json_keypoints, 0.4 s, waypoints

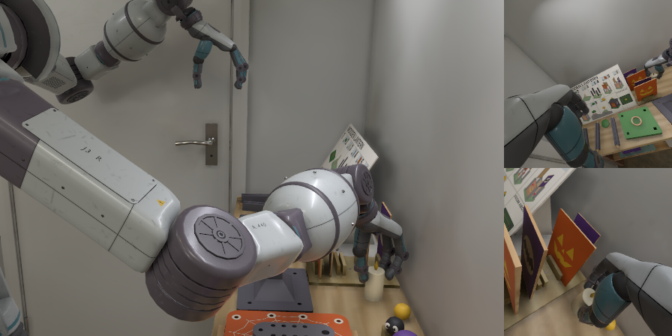R 799 -2 885, 0 0 -100, 95 31 0, 39, tips 22 28 154, 30 87 155, 6 88 154. L 496 454 1253, 0 0 -100, -100 0 0, 92, tips 22 -2 153, 30 -114 155, 6 -114 154. Base. Camera 335 -972 1414, 17 95 -27, 98 -17 2
{"right": {"points": [798.7, -2.1, 1005.2, 770.7, -10.8, 885.2, 826.5, 7.3, 885.2], "thumb": [21.9, 28.2, 153.7], "index": [29.6, 86.8, 154.8], "middle": [6.0, 87.9, 154.5]}, "left": {"points": [496.3, 453.6, 1373.0, 440.0, 453.7, 1253.1, 552.2, 453.7, 1252.9], "thumb": [21.7, -1.5, 153.2], "index": [29.7, -113.7, 154.9], "middle": [5.9, -114.4, 154.4]}, "base": [0.0, 0.0, 0.000]}

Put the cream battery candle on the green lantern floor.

{"right": {"points": [798.7, -2.0, 1005.2, 779.7, -7.8, 885.2, 817.6, 4.4, 885.2], "thumb": [21.6, 28.9, 152.7], "index": [29.6, 84.6, 154.9], "middle": [6.0, 79.9, 154.5]}, "left": {"points": [496.4, 453.6, 1373.0, 455.9, 453.7, 1253.1, 536.3, 453.7, 1253.0], "thumb": [21.7, -18.9, 153.3], "index": [29.7, -97.4, 155.0], "middle": [5.9, -97.4, 154.4]}}
